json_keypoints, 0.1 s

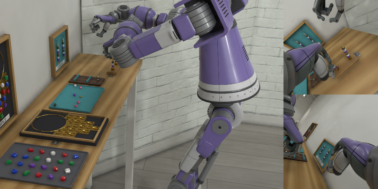R 614 -134 155, 26 62 -74, 30 68 67, 8, tips 17 31 106, 18 64 108, 6 43 74, -10 40 66. L 478 -60 68, 0 0 -100, -100 -4 0, 0, tips 18 -35 106, 19 -56 107, 7 -44 65, -10 -42 58. Base. Camera -265 1495 729, 32 -84 -44, -93 -37 4
{"right": {"points": [582.8, -208.1, 244.3, 609.8, -143.7, 145.7, 618.1, -124.8, 164.3], "thumb": [17.4, 30.8, 106.2], "index": [17.8, 63.9, 108.0], "middle": [6.2, 43.2, 74.3], "ring": [-10.0, 40.3, 66.0]}, "left": {"points": [477.6, -60.5, 188.4, 467.9, -60.6, 68.4, 487.9, -59.8, 68.4], "thumb": [17.8, -35.3, 106.0], "index": [18.9, -56.4, 107.4], "middle": [6.7, -44.2, 64.6], "ring": [-9.8, -42.1, 57.5]}, "base": [0.0, 0.0, 0.000]}

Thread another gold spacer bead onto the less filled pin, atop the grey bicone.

{"right": {"points": [582.5, -208.0, 244.5, 609.5, -143.7, 145.9, 617.9, -124.6, 164.6], "thumb": [17.4, 30.0, 105.9], "index": [17.7, 63.8, 108.0], "middle": [6.1, 43.3, 74.5], "ring": [-9.9, 40.1, 66.6]}, "left": {"points": [477.4, -60.5, 183.4, 467.8, -60.8, 63.4, 487.9, -60.0, 63.4], "thumb": [18.2, -38.0, 104.3], "index": [19.4, -53.7, 105.8], "middle": [6.7, -44.3, 64.6], "ring": [-9.7, -41.7, 57.9]}}
